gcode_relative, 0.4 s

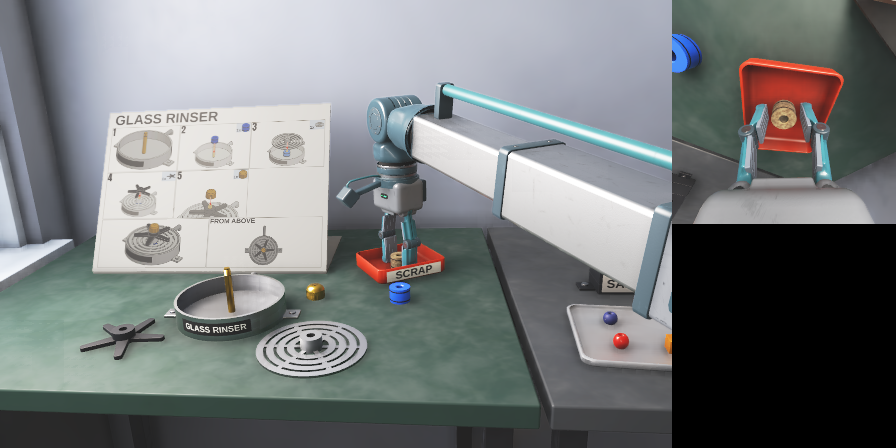R 752 -402 21, 0 0 -100, 93 -37 0, 42. Base. Camera 270 370 362, 59 -75 -29, -79 -61 -6

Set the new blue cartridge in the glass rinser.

G91 G1 X-0.4 Y2.2 Z27.0 A0.0 B0.0 C0.0 S45.8
